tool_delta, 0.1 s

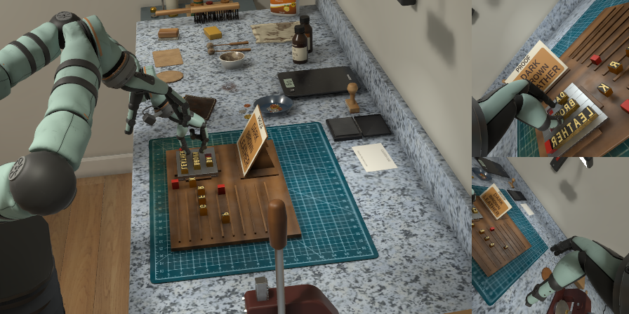R -182 625 1248, 0 100 0, 96 0 27, 81, tips 13 -10 103, 18 89 104, 3 90 105. L -154 890 1630, 0 100 -1, -99 0 -13, 11, tips 13 -22 105, 13 -54 105, 5 -38 53. Base. Camera 952, -3 49 87, 100 6 0

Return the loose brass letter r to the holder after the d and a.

R499501500500500500500 L537499499500500501499t500500500i500499500m500501504 B500500500
